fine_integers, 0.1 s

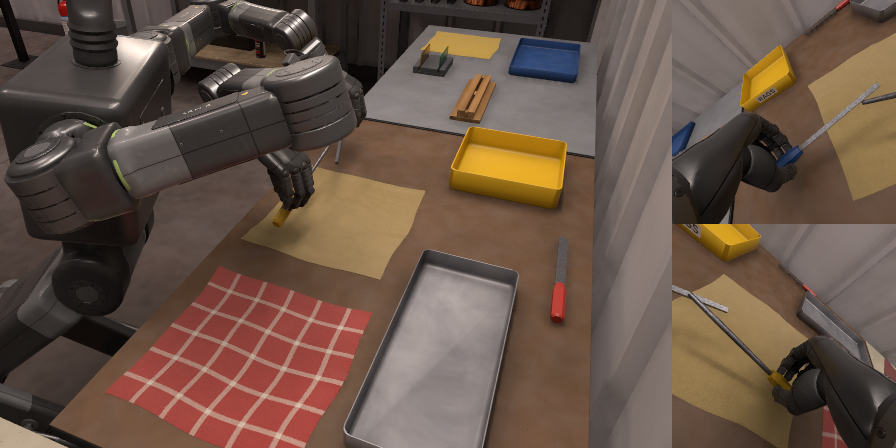R 320 27 66, 1 -1 -100, 89 -45 2, 15, tips 15 33 124, 20 63 125, 4 62 125, -12 57 121, -28 60 109. L 429 282 85, 2 0 -100, -97 24 -2, 16, tips 15 -30 124, 21 -62 126, 4 -60 125, -12 -58 122, -28 -57 109. Base. Camera 373 -801 607, 3 81 -59, 100 -4 0
32037,2713,6623,26587,16411,39,1500,1475,3255,12369,2038,6316,12492,435,6196,12464,-1206,5719,12087,-2799,5963,10922,42943,28192,8516,-19299,24652,-198,1570,1502,-3017,12415,2114,-6157,12557,369,-6017,12544,-1224,-5798,12195,-2794,-5687,10924,0,0,0

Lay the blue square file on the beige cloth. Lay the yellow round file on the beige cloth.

32630,3603,5337,25435,18266,116,54,1682,4662,11880,2016,5411,12210,448,5743,12250,-1253,5785,12061,-2793,5959,10924,40481,30381,8597,-17544,25955,-217,71,1462,-4740,11899,2037,-5156,12230,401,-5623,12347,-1258,-5571,12112,-2788,-5683,10925,25,2,5
